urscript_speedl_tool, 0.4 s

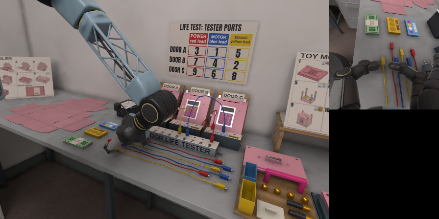R -157 360 610, -54 70 47, 54 -14 83, 20, tips 0 -23 158, 30 124 157, 0 20 160, -30 124 157. Base. Camera 402, 2 34 94, 100 -5 0

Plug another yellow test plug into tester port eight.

speedl(in_tool([-0.001, -0.002, 0.009, -0.01, 0.00, 0.00]), a=5)
rq_move(221)
set_thumb([0.000, 0.000, 0.000])
set_index([0.000, 0.000, 0.000])
set_middle([0.000, 0.000, 0.000])
set_ring([0.000, 0.000, 0.000])
set_base([0.000, 0.000, 0.000])
